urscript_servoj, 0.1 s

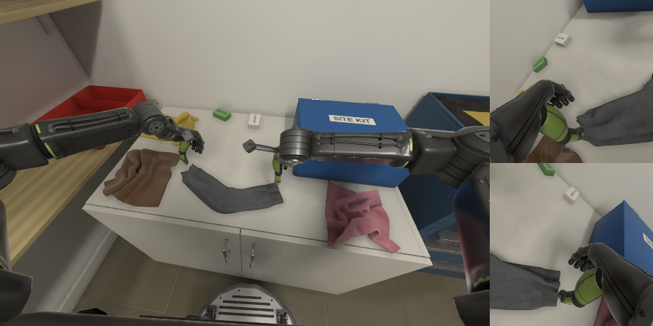R joints 88 32 -100 110 53 -79 91, 479 -83 93, -11 1 -99, 99 -10 -11, 54, tips 15 12 124, 21 81 125, 4 82 125, -13 82 122, -28 84 110. L joints 89 50 -100 95 75 -50 25, 547 214 94, -9 5 -99, -90 43 11, 54, tips 15 -12 124, 21 -82 125, 4 -81 125, -13 -82 121, -28 -84 110. Torso joints 388. Base. Head 3 49. Camera 101 5 574, 66 3 -75, 5 -100 0
servoj([1.5348, 0.5537, -1.7503, 1.9286, 0.9214, -1.3805, 1.5890]) # right
rq_move(111) # right
set_thumb([0.015, 0.012, 0.124]) # right
set_index([0.021, 0.081, 0.125]) # right
set_middle([0.004, 0.082, 0.125]) # right
set_ring([-0.013, 0.082, 0.122]) # right
set_little([-0.028, 0.084, 0.110]) # right
servoj([1.5520, 0.8759, -1.7535, 1.6592, 1.3061, -0.8764, 0.4404]) # left
rq_move(111) # left
set_thumb([0.015, -0.012, 0.124]) # left
set_index([0.021, -0.082, 0.125]) # left
set_middle([0.004, -0.081, 0.125]) # left
set_ring([-0.013, -0.082, 0.121]) # left
set_little([-0.028, -0.084, 0.110]) # left
set_torso([0.388])
set_base([0.000, 0.000, 0.0000])
set_head([0.0493, 0.8502])

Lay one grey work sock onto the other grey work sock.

servoj([1.5373, 0.5621, -1.7506, 1.9391, 0.9118, -1.3743, 1.5832]) # right
rq_move(110) # right
set_thumb([0.015, 0.013, 0.124]) # right
set_middle([0.004, 0.081, 0.125]) # right
servoj([1.5500, 0.8831, -1.7503, 1.6645, 1.3031, -0.8676, 0.4402]) # left
rq_move(110) # left
set_thumb([0.015, -0.013, 0.124]) # left
set_index([0.021, -0.081, 0.125]) # left
set_head([0.0479, 0.8497])
